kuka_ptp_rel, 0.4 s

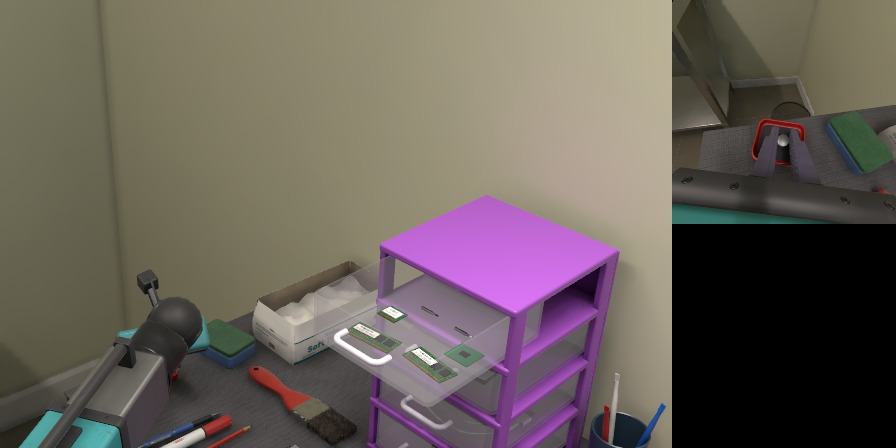R joints -32 96 99 31 -62 134, 633 503 29, 22 67 -71, 95 -31 0, 19. Torso joints 366. Camera 27 -585 926, 60 65 -47, 75 -66 4

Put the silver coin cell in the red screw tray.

PTP_REL {A1 -0.04, A2 -0.56, A3 -0.5, A4 0.20, A5 0.47, A6 -0.50}
GRIP(25.7)
